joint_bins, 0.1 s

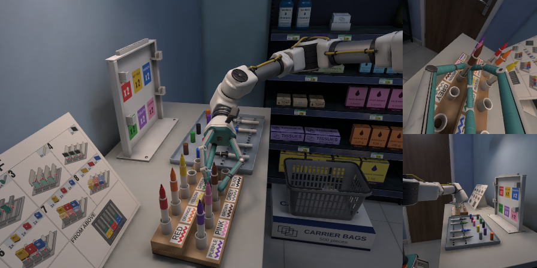R joints 81 47 -84 106 136 -39 26, 563 68 79, -5 93 -36, 100 4 -3, 9, tips 0 -18 199, 6 4 198, -6 4 198. Torso joints 257. Base. Camera 450 578 487, 22 -86 -46, -97 -24 -3

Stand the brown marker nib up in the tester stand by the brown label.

127 128 128 128 128 128 128 0 128 128 128 128 128 128 128 128 128 128 128 128 128
